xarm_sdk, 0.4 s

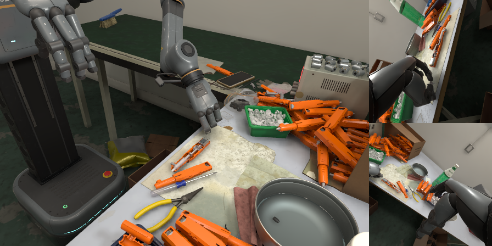R 559 -175 1036, 0 0 -100, 100 0 0, 96, tips 17 -13 122, 29 106 123, 6 107 125, -18 107 121. L 680 137 762, 26 21 -94, -79 61 -8, 1, tips 17 -33 107, 25 -57 109, 6 -44 68, -13 -42 61. Camera 956 -388 1192, -46 67 -57, 82 58 2
right.set_servo_cartesian([559.1, -174.6, 1036.3, -180.0, 0.0, 90.0])
right.set_gripper_position(850)
right.move_thumb(16.8, -12.7, 121.9)
right.move_index(29.1, 105.9, 123.5)
right.move_middle(5.6, 107.0, 124.6)
right.move_ring(-18.0, 106.8, 121.1)
left.set_servo_cartesian([679.6, 136.6, 762.2, -175.0, 19.3, -126.0])
left.set_gripper_position(7)
left.move_thumb(16.7, -33.0, 107.4)
left.move_index(24.8, -56.8, 109.1)
left.move_middle(5.6, -43.6, 68.0)
left.move_ring(-13.4, -41.6, 60.9)

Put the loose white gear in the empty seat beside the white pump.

right.set_servo_cartesian([558.9, -174.7, 1036.5, -180.0, 0.0, 90.0])
left.set_servo_cartesian([682.3, 122.5, 784.7, -176.6, 17.0, -130.4])
left.set_gripper_position(4)
left.move_thumb(17.3, -35.3, 106.4)
left.move_index(24.9, -53.4, 107.9)
left.move_middle(5.6, -43.6, 67.9)
left.move_ring(-13.3, -41.6, 61.0)
